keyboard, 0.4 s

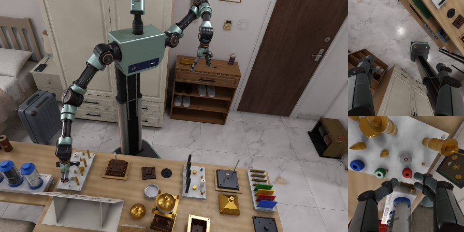R -560 1305 816, -19 98 -5, 28 0 -96, 33, tips 0 -26 146, 12 24 147, -12 24 147. L 251 796 1384, 0 100 0, -81 0 -59, 126, tips 0 75 145, 12 -74 147, -12 -74 147. Base. Camera 1377, 6 67 74, 100 -9 0

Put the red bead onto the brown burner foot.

R> f3 s1 e4
